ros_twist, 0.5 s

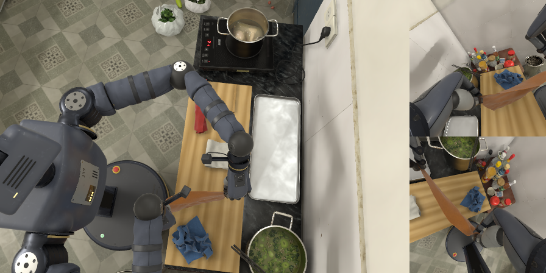R 351 -32 1040, -28 45 -85, 48 -70 -53, 0, tips 14 40 125, 16 53 126, 6 45 63, -10 43 56, -22 42 51. L 551 37 1042, -20 -5 -98, -34 94 2, 0, tips 13 -43 125, 16 -53 126, 7 -45 62, -10 -42 56, -22 -42 51. Base. Camera 484 -89 2007, -2 31 -95, 99 11 1

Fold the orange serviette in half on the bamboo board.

right_twist: {linear: {x: -0.013, y: 0.002, z: -0.006}, angular: {x: 0.10, y: 0.10, z: -0.34}}
right_gripper: {position: 0.000}
right_thumb: {thumb_x: 0.000, thumb_y: 0.000, thumb_z: 0.000}
right_index: {index_x: 0.000, index_y: 0.000, index_z: 0.000}
right_middle: {middle_x: 0.000, middle_y: 0.000, middle_z: 0.000}
right_ring: {ring_x: 0.000, ring_y: 0.000, ring_z: 0.000}
right_little: {little_x: 0.000, little_y: 0.000, little_z: 0.000}
left_twist: {linear: {x: 0.012, y: -0.096, z: -0.005}, angular: {x: -0.03, y: -0.05, z: -0.46}}
left_gripper: {position: 0.000}
left_thumb: {thumb_x: 0.000, thumb_y: 0.000, thumb_z: 0.000}
left_index: {index_x: 0.000, index_y: 0.000, index_z: 0.000}
left_middle: {middle_x: 0.000, middle_y: 0.000, middle_z: 0.000}
left_ring: {ring_x: 0.000, ring_y: 0.000, ring_z: 0.000}
left_little: {little_x: 0.000, little_y: 0.000, little_z: 0.000}
cmd_vel: {linear: {x: 0.000, y: 0.000}, angular: {z: 0.000}}
